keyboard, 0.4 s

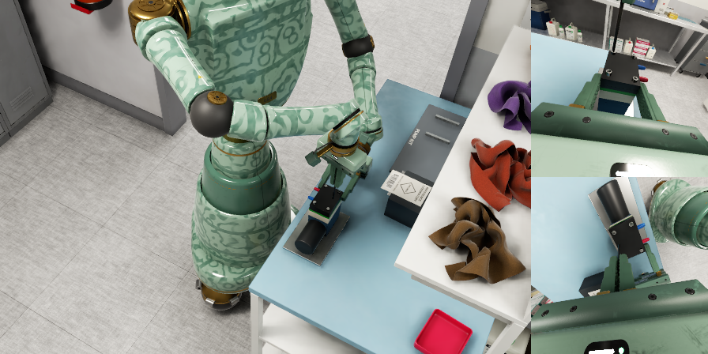R 183 1093 888, 0 100 1, -73 0 68, 3. L 188 1194 935, -49 26 -83, -86 0 51, 56. Base. Camera 1296, 1 77 63, 100 -1 0

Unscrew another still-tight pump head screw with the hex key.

R> a8 r1 s16 e49 x3 L> x10
